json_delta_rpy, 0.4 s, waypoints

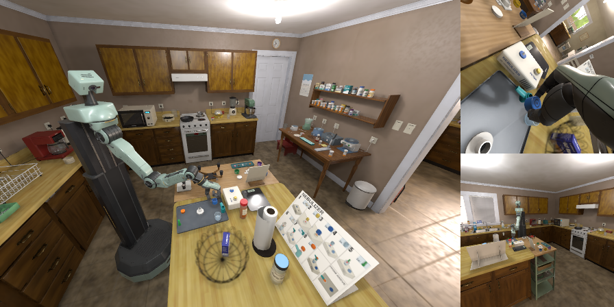R 781 72 1027, 19 -23 -95, 80 60 2, 18, tips 20 29 149, 20 80 150, 8 54 76, -13 52 68. Base. Camera 1127 -620 1822, -28 83 -49, 94 33 1

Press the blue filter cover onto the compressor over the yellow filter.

{"arm": {"position": {"x": 84.7, "y": 77.3, "z": 18.2}, "rotation": {"roll": 0.0, "pitch": -0.3, "yaw": 3.7}, "grip": 0.03, "thumb": {"thumb_x": 2.5, "thumb_y": 19.1, "thumb_z": -4.2}, "index": {"index_x": 2.4, "index_y": -17.2, "index_z": -4.8}, "middle": {"middle_x": 0.0, "middle_y": -0.7, "middle_z": 0.5}, "ring": {"ring_x": 0.0, "ring_y": -0.3, "ring_z": 0.1}}}
